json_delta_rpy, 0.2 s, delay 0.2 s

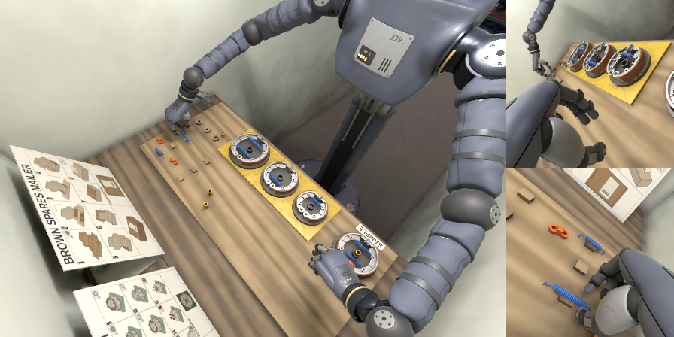R 559 -439 50, 0 0 -100, 100 0 0, 10, tips 15 29 124, 15 64 125, 6 43 74, -10 40 66, -21 39 59. L 565 272 144, 1 -24 -97, 44 87 -21, 31, tips 15 -24 124, 24 -70 125, 7 -70 126, -10 -40 66, -22 -39 60. Base. Camera 806 239 800, -39 -40 -83, -75 66 3

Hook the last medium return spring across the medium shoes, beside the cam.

{"right": {"position": {"x": 0.0, "y": 0.3, "z": -5.1}, "rotation": {"roll": 0.0, "pitch": 0.1, "yaw": 0.5}}}
